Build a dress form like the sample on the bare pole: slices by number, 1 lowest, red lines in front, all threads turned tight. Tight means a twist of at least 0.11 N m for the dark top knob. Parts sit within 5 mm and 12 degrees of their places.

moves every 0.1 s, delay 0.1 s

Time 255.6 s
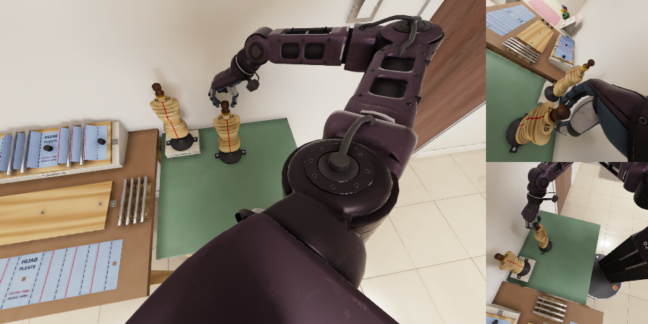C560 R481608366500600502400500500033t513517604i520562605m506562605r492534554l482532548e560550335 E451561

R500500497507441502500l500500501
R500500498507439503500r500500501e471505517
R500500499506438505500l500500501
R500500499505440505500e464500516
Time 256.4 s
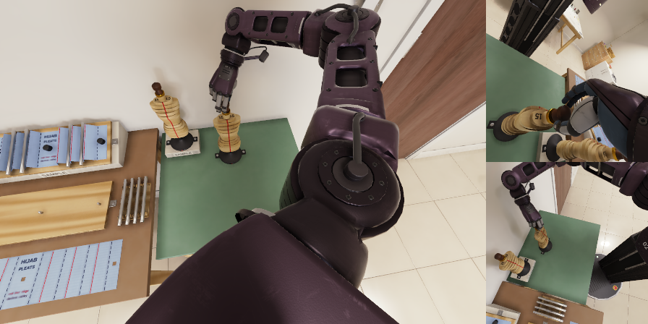C560 R481608366483598505470500405033t513517604i520562605m506562605r492534555l482532550e540548344 E451561

hold
hold
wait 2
R500499498500501500500t500505500i500490500m500490500
R500499498500503500500
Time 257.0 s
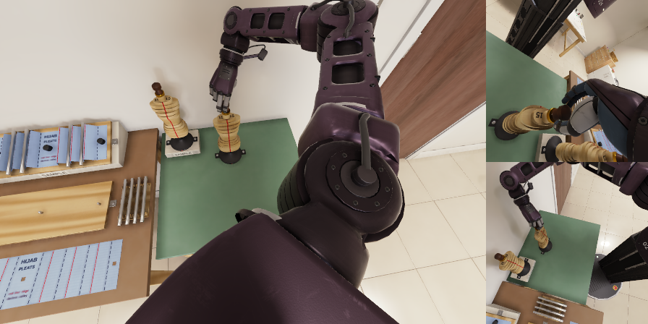C560 R482608366484599505471500404033t513517604i520562605m506562605r492534555l482532550e539547345 E451561

R500499499500504500500i500495500m500495500
R500499499500505499500t500501500i500499500m499500500
R500500499500505499500t500505499i500497499m499497499l500501500
R499500499500507499500t501510497i499493498m499493497r500500498l500501498
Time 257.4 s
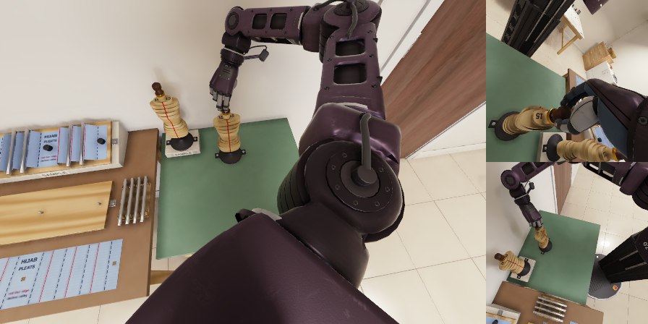C560 R482608366485599505465500406023t513520604i520555606m505557606r492534555l482532550e541547344 E451561

R499499499500516499500t501514496i499492497m500491496l501500498
R498499499499528497500m500492497r500500497l501500498
R498499499497543496500i499492498m500492497l501500498
R498499499496553496500r500500498
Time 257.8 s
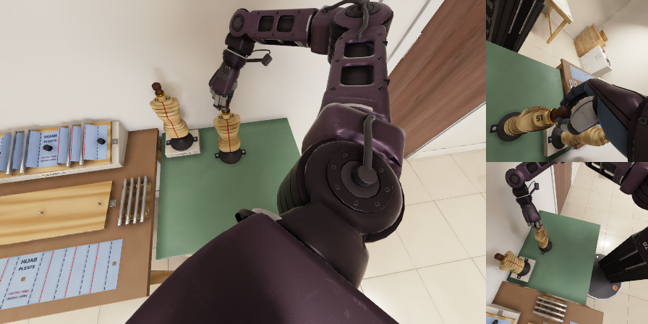C560 R481608366491599508437500423020t513522604i520554605m505555605r492534553l483533547e547548342 E451561

R498499500495558496500r500500498l500500498
R499499500494558497500i498492498r500500498l500500498
R499499501494555499500
R499499501494552500500r500500498l500501498
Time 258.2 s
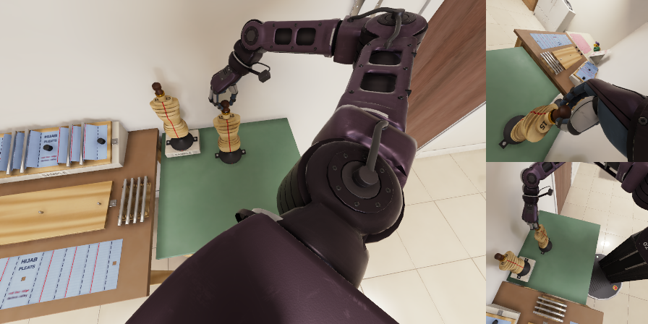C560 R481608366500600504401500486020t513522604i520554605m505555605r492534551l482533545e559549336 E451561

R499499501495549501500
R500499501495547501500
R500499501495546502500t501513497m500492498r500501498l500501499
R500500501495547503500
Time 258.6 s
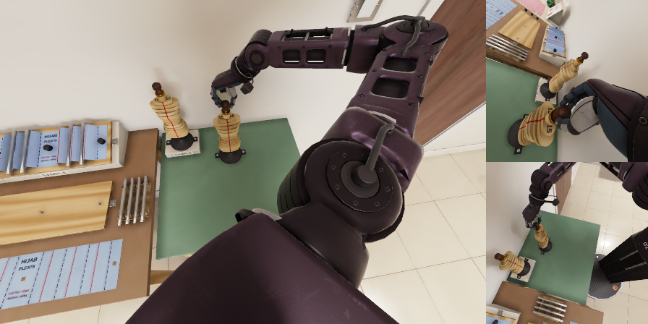C560 R481608366499600498408500540020t513522604i520554605m505555605r492534549l482534544e562549333 E451561

R501500501496549504500
R501500500496552505500
R501500500497555506500e486498510
R501499500498556506500r499501499
